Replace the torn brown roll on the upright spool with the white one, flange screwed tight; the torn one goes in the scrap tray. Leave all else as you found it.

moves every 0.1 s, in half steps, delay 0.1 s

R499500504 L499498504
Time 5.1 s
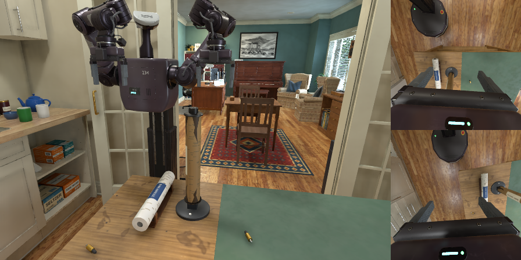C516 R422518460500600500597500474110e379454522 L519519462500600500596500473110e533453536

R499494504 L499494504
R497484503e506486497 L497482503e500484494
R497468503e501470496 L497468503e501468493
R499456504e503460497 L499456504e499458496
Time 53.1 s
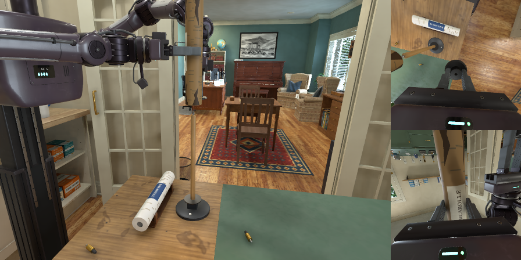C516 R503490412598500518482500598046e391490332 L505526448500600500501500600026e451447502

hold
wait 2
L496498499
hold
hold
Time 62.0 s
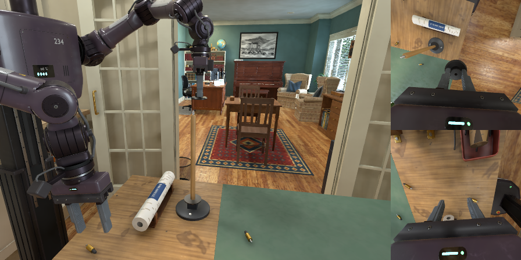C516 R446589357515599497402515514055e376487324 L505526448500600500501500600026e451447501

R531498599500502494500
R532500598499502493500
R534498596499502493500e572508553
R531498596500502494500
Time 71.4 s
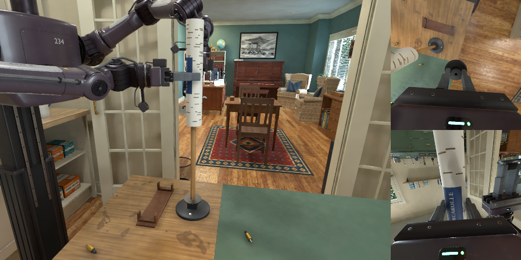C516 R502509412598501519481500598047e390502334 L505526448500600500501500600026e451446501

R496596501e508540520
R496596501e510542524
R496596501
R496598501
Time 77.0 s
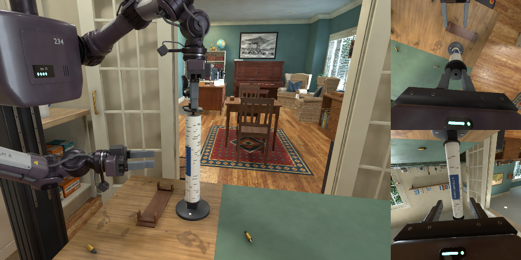C516 R470567406598501519481500598065e376527337 L500529411500600500491500600026e448455467

L496508504
L496508504
L497508506
hold
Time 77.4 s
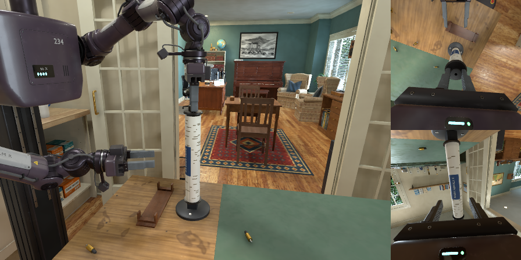C516 R470567406598501519481500598065e376527337 L500531411500600500490500600026e449456468

hold
L496502504
hold
L496502504500508500500
L497502503500546500500e492490494
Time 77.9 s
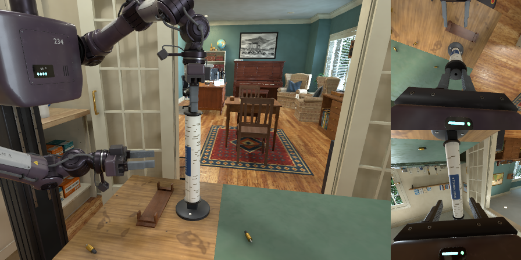C516 R470567406598501519481500598065e376527337 L500531411500600500491500600026e449456468

L499502504500588500500
L496502504500606500500
L496502504500608500500
L497502503500608500500
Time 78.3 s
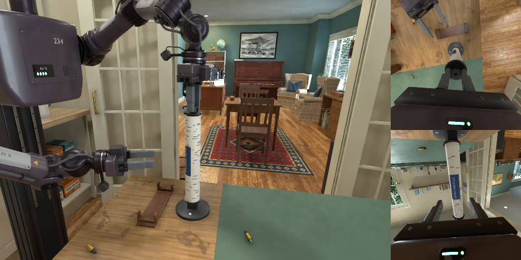C516 R470567406598501519481500598065e376527337 L499531411500600500562500578026e447451468

L499502504500610500500e496502493
L497502506500610500500e503510494
L499502504500608500500e501508493
L497502503500608500500e500508492
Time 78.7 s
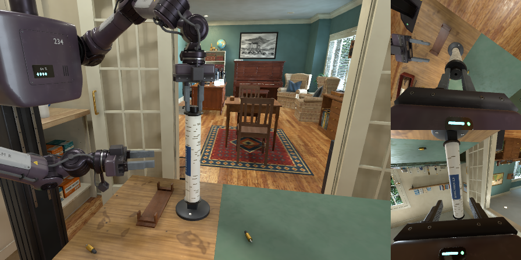C516 R470567406598501519481500598065e376527337 L500531411500600500599500516026e446450469

L496502504500608500500e500508492
L496502504500608500500e501506493
L497502503500608500500e503510489
L499502504501608501500e500512489
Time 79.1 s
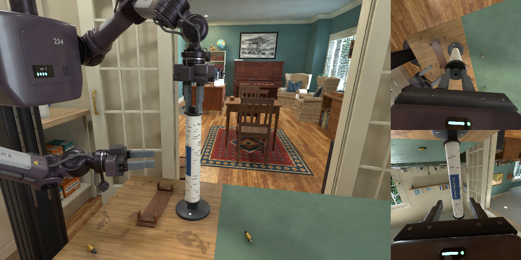C516 R470567406598501519481500598065e376527337 L499531411500600500578499438026e446450469

L497502506501610501500e500510489
L496502504500610500500e501508493
L496502504500608500500e500508489
L497502506501606501500e499510487
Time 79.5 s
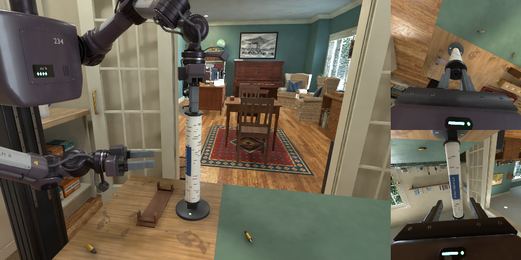C516 R470567406598501519481500598065e376527337 L499531411500600500495500400026e446451469

L497502506501608501500e499510487
L497502506500608500500e500506492
L496504504500608500500e499506490
L497504503500608500500e499508487
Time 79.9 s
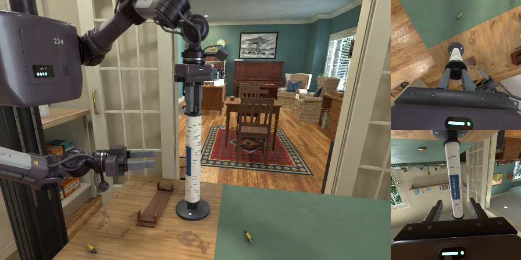C516 R470567406598501519481500598065e376527337 L499531411500600500423500437026e446450469

L497504503500608500500e501510490
L499504504500608500500e501508487
L499504504500608500500e500506489
L497504503500608500500e500508489
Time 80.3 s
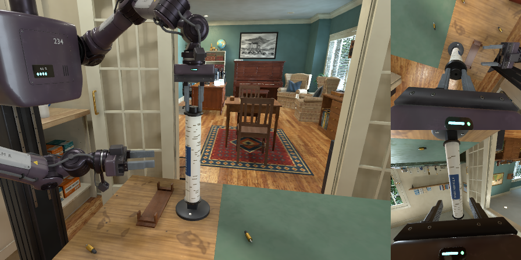C516 R470567406598501519481500598065e376527337 L500531411500600500400500504026e446451468

L497504503500608500500
L497504503500608500500
L496504504500602500500e490490493
L496504504500562500500
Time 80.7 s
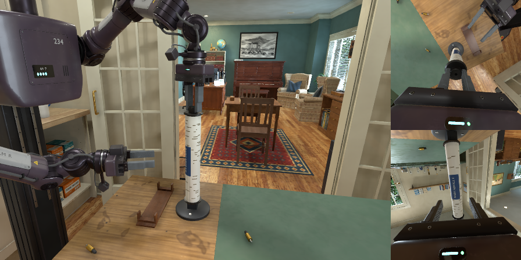C516 R470567406598501519481500598065e376527337 L500531411500600500436500577026e445448468

L499504504500520500500
hold
hold
L497498503500500500500
hold
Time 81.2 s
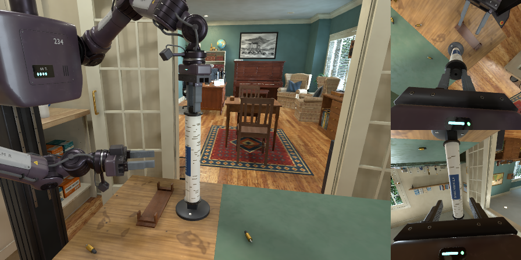C516 R470567406598501519481500598065e376527337 L500531411500600500451500587026e444447469

hold
hold
L497498503500500500514
L499498504500500500511
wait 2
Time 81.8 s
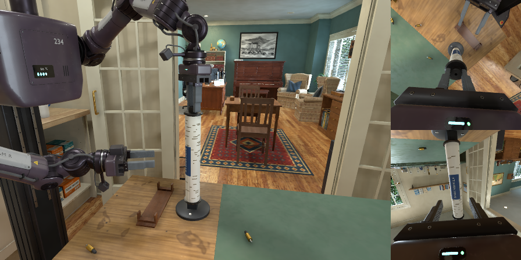C516 R470567406598501519481500598065e376527337 L500531411500600500451500587026e444447468

hold
hold
L497500503500496500500
L497502503500462500500
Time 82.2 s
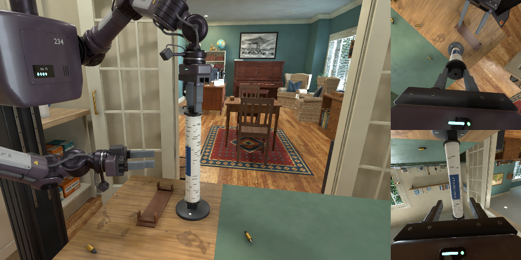C516 R470567406598501519481500598065e376527337 L500531411500600500451500587037e444447468

L496504504500418500500
L497502503500396500500
L497500503500392500500
L497500503500392500500
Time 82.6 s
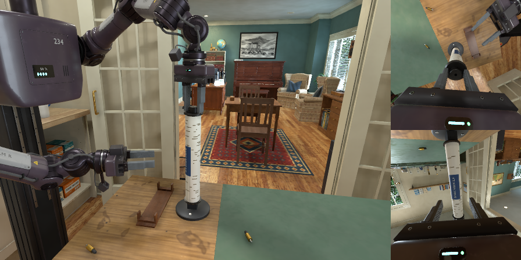C516 R470567406598501519481500598065e376527337 L500532411500600500414500551037e446450469

L496500504500392500500
L496498504500392500500e503514486
L496498504500392500500e497502489
L496498504501394499500e496504487
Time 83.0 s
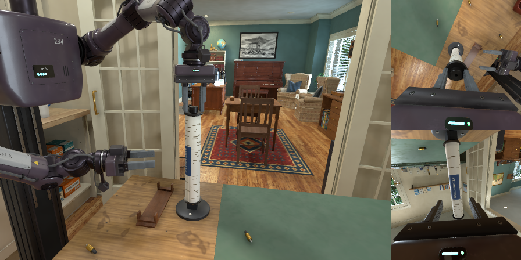C516 R470567406598501519481500598065e376527337 L500532411500600500408500460037e448454468

L496498504500392500500e500508489
L497498503500392500500e500508492
L499500504500392500500e499506490
L497500503500392500500e497506492
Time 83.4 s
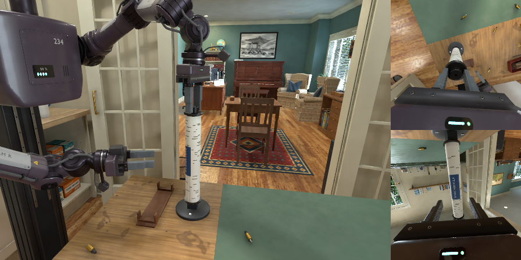C516 R470567406598501519481500598065e376527337 L500531411500600500458500409037e448454468

L496498504500392500500e499504493
L496498504500392500500e501506493
L496500504501392499500e500508492
L497500503501392499500e497506492
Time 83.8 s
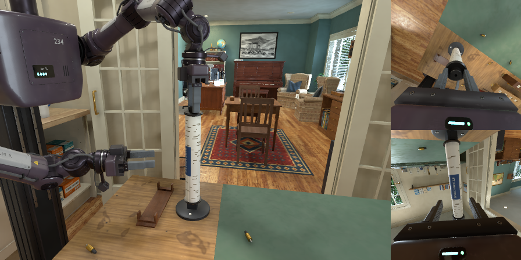C516 R470567406598501519481500598065e376527337 L500531411500600500539500408037e448454468

L497500503500392500500e497506492
L497498503500392500500e499506493
L496498504500392500500e500506492
L496500504500392500500e499506493
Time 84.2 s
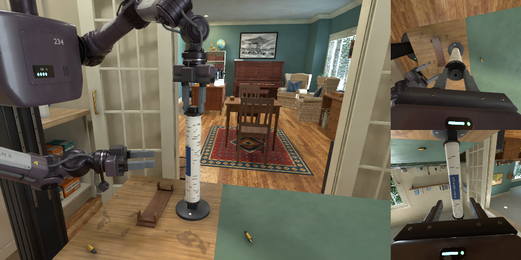C516 R470567406598501519481500598065e376527337 L500532411500600500595500467037e448454468

L497500506500390500500e499506493
L499498504500392500500e497504492
L497498503500394500500e497504492
L496500504500428500500
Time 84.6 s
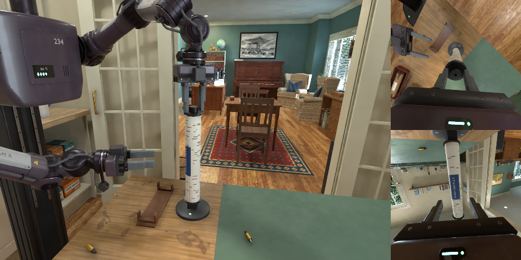C516 R470567406598501519481500598065e376527337 L500532411500600500587500549037e448454468

L496498504500474500500
hold
L497500503
hold
L496500504500500500485
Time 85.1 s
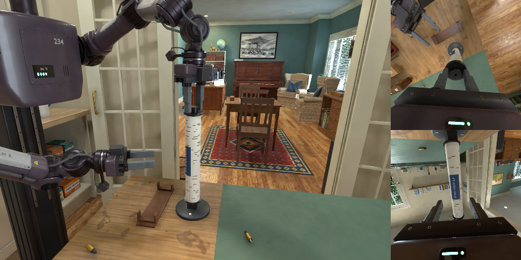C516 R470567406598501519481500598065e376527337 L500531411500600500568500574037e448454468

hold
hold
hold
hold
hold
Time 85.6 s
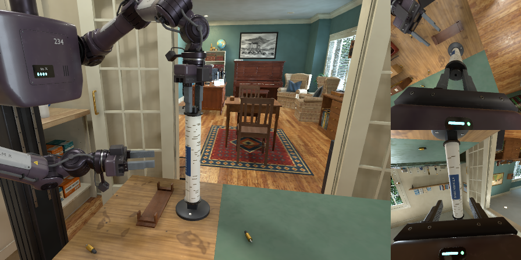C516 R470567406598501519481500598065e376527337 L499532411500600500568500574027e448454468

L497500503500504500500
L497500503500538500493
L497500503499580499504e489482497
L496500504499602499500
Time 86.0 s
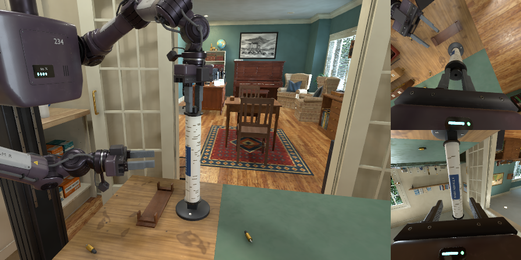C516 R470567406598501519481500598065e376527337 L500532411500600500576500565026e448454468

L497500506500608500500e496498496
L499500504500608500500e503510492
L500500503500608500500e500508492
L497500503500608500500e499508490
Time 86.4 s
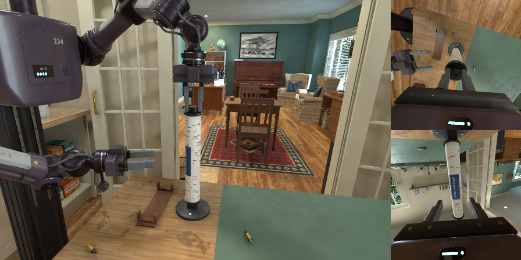C516 R470567406598501519481500598065e376527337 L499532411500600500599500489026e446451468

L496500504500608500500e500508492
L497500503500608500500e500506492
L497500503499608501500e500506492
L496500504499608501500e500508492
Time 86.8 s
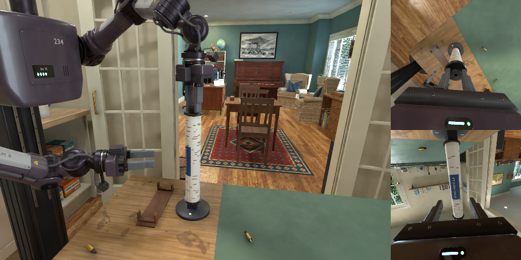C516 R470567406598501519481500598065e376527337 L500532411500600500550500413026e446451468

L496500504500608500500e500508492
L497500503500608500500e499506490
L497500503500608500500e499506490
L497500503500608500500e500508492
